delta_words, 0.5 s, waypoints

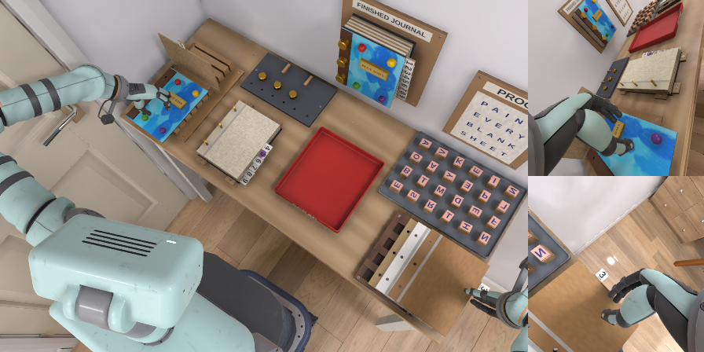R 333 954 77, -54 73 41, 58 68 -44, 20, tips 12 23 104, 20 55 106, 6 56 105. L -401 909 563, 0 100 0, -92 0 -39, 38, tips 12 -14 104, 20 -65 106, 5 -65 105. Base. Camera 1029, -12 92 36, 99 12 0

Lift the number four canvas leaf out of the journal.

R left 78 up 30 away 70 tipaway 2 tipleft 2 open 1t500499500i500500500m499500500 L right 0 tipaway 0 open 1t500500500i500500500m500500500 B500500500
